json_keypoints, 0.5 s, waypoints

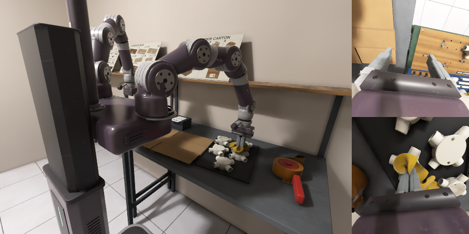R 512 -329 54, -6 0 -100, 0 100 0, 7. L 355 365 187, 0 0 -100, 0 100 0, 94. Base. Camera -288 -558 456, 74 61 -30, 64 -77 2
{"right": {"points": [518.8, -329.0, 173.4, 511.7, -342.9, 53.7, 511.8, -316.1, 53.6]}, "left": {"points": [355.4, 365.0, 307.2, 355.1, 421.9, 187.2, 355.1, 307.9, 187.3]}, "base": [0.0, 0.0, 0.000]}

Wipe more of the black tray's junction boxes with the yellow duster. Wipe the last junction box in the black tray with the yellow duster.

{"right": {"points": [495.5, -320.8, 173.3, 488.6, -334.1, 53.6, 488.7, -308.2, 53.5]}, "left": {"points": [355.0, 365.4, 307.3, 354.7, 422.1, 187.2, 354.7, 308.1, 187.4]}, "base": [0.1, 0.0, 0.000]}
